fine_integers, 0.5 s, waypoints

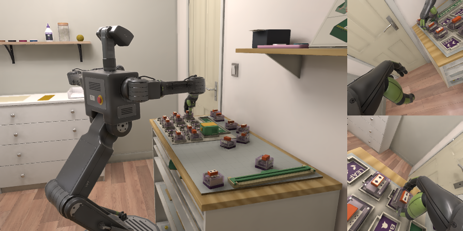R 597 12 911, -5 -2 -100, 46 89 -4, 53, tips 16 14 124, 23 82 125, 6 81 125, -10 43 56, -22 42 51. L 421 361 1000, 0 0 -100, -94 34 0, 60, tips 15 -9 125, 24 -84 125, 7 -84 126, -10 -41 66, -21 -39 59. Base. Camera -673 -1222 1339, 66 71 -24, 73 -68 -1
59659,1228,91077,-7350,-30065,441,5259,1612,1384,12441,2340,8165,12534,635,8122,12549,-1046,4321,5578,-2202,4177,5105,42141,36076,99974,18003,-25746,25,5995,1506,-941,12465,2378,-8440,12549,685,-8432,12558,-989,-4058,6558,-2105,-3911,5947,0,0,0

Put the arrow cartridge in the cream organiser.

59367,1195,90781,-7456,-30541,-39,3796,1649,3391,12091,2295,7168,12434,619,7053,12343,-1067,4354,5551,-2136,4099,5132,42155,36102,99962,18007,-25755,19,5982,1501,-971,12465,2373,-8423,12548,687,-8413,12555,-995,-4065,6491,-2141,-3912,5879,-5,-15,1
